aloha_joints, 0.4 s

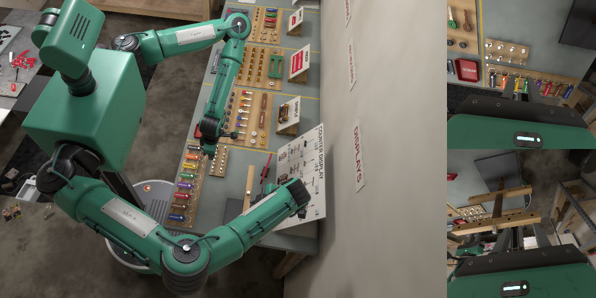R joints 99 25 -114 78 125 -92 -134, 584 -149 325, -50 0 -87, 1 -100 0, 50. L joints 93 31 -127 127 69 -60 -80, 386 128 176, -1 0 -100, 0 -100 0, 26. Torso joints 829. Base. Camera 538 -515 1299, -8 51 -85, 99 17 1
[1.624, 0.546, -2.222, 2.213, 1.204, -1.052, -1.389, 0.24, 1.729, 0.440, -1.994, 1.368, 2.173, -1.608, -2.339, 0.46, 0.829, 0.000, 0.000, 0.000]

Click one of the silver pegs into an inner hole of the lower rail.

[1.419, 0.533, -2.216, 2.077, 1.041, -1.034, -1.399, 0.24, 1.608, 0.372, -2.003, 1.200, 2.112, -1.574, -2.429, 0.46, 0.830, 0.000, 0.000, 0.000]
